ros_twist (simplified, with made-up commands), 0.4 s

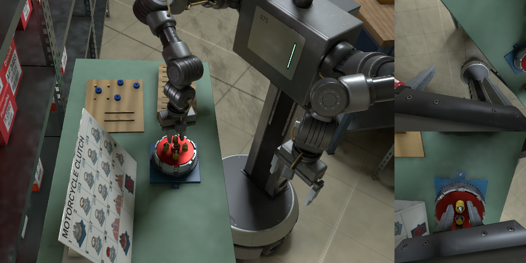R 493 -28 101, 0 0 -100, -94 33 0, 32. L 448 390 293, 0 0 -100, 0 -100 0, 110. Camera 1080 665 1151, -47 -48 -74, -78 62 9

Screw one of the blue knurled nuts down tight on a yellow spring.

right_twist: {linear: {x: 0.002, y: -0.069, z: 0.092}, angular: {x: 0.00, y: 0.00, z: 0.31}}
right_gripper: {position: 0.032}
left_twist: {linear: {x: 0.000, y: 0.000, z: 0.000}, angular: {x: 0.00, y: 0.00, z: 0.00}}
left_gripper: {position: 0.110}
